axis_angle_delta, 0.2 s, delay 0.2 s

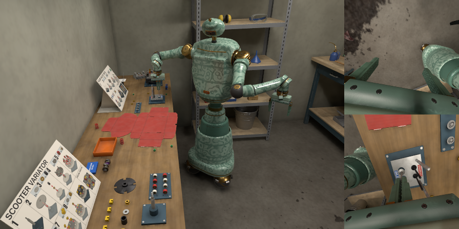R 349 -340 112, 1 1 -100, 68 -74 0, 3. L 154 573 83, 0 0 -100, 0 -100 0, 110. Base. Camera 1692 987 832, -67 -59 -46, -65 76 -4

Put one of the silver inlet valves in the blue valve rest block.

right position: 0.4 0.2 -1.0; rotation: -0.32 -0.56 0.76 0.1; gripper: 0.0
left position: 0.0 0.0 0.0
